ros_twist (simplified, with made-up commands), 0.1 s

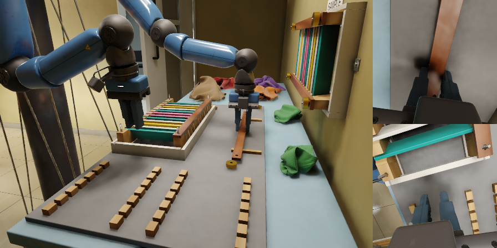R 359 -182 126, 2 14 -99, 100 -9 0, 18. L 619 91 35, 0 0 -100, -100 0 0, 23. Base. Camera 667 -728 328, -28 90 -32, 96 28 -3

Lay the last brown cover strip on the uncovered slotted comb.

right_twist: {linear: {x: 0.000, y: 0.000, z: 0.000}, angular: {x: 0.00, y: 0.00, z: 0.00}}
right_gripper: {position: 0.018}
left_twist: {linear: {x: -0.005, y: 0.001, z: 0.002}, angular: {x: 0.00, y: 0.00, z: 0.00}}
left_gripper: {position: 0.000}
cmd_vel: {linear: {x: 0.000, y: 0.000}, angular: {z: 0.00}}
